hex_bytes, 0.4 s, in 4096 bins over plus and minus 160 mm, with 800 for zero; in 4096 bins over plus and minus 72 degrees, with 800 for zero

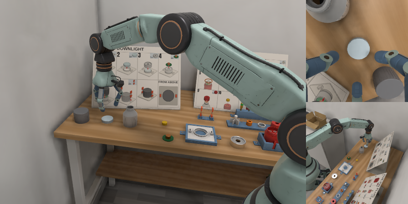R -175 421 836, 0 100 0, -93 0 -36, 62, tips 0 -39 147, 34 20 147, -34 20 147. Base. Camera 497, 2 43 90, 100 -5 0

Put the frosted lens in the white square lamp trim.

8597F99E88008008008F1800800800800800800800800800800800800
